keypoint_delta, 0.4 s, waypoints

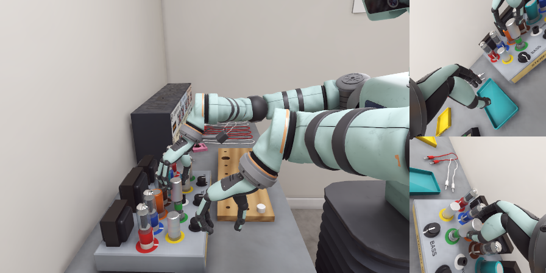R -82 333 569, -2 100 -2, -87 -2 -49, 23, tips 12 22 104, 18 58 105, 3 58 105. L 24 312 382, -1 100 0, 100 1 -3, 36, tips 13 -15 105, 18 -63 106, 4 -64 106. Base. Camera 494, -1 35 94, 100 3 0

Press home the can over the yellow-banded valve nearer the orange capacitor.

R500535500486499493512500507t500507498i500495499m500498499 L500500500505501500496501500t500499500i500500500m500500500 B500500500
